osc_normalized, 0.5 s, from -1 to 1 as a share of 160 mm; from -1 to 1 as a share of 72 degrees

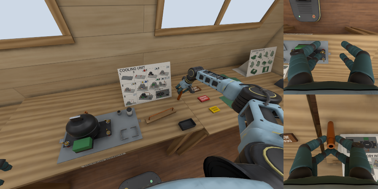R 580 -484 91, 27 0 -96, 1 100 0, 16, tips 19 -16 130, 19 16 131, -19 6 127, -19 -5 127. L 273 410 251, -1 0 -100, 1 100 0, 50, tips 18 33 131, 19 -33 131, -19 -33 131, -19 33 131. Base. Camera 130 -23 626, 67 -20 -72, -28 -96 0

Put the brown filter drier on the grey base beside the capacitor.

[0.014, 0.103, 0.098, 0.000, 0.000, 0.000, 0.99, 0.000, 0.013, 0.000, 0.000, -0.012, -0.003, 0.000, -0.006, 0.003, 0.000, 0.006, 0.004, 0.000, 0.000, 0.000, 0.000, 0.000, 0.000, 0.11, 0.000, 0.000, 0.000, 0.000, 0.000, 0.000, 0.000, 0.000, 0.000, 0.000, 0.000, 0.000, 0.000, 0.000, 0.000]
